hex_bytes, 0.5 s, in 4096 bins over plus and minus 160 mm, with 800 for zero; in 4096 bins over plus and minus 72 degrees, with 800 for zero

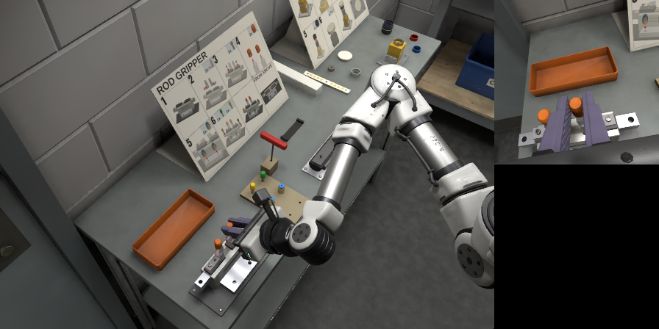R -34 809 469, -67 58 47, 58 1 81, 15. Base. Camera 1854, 0 78 62, 100 0 0

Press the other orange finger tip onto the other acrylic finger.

79B8008547FA7F97FAFFF800800800
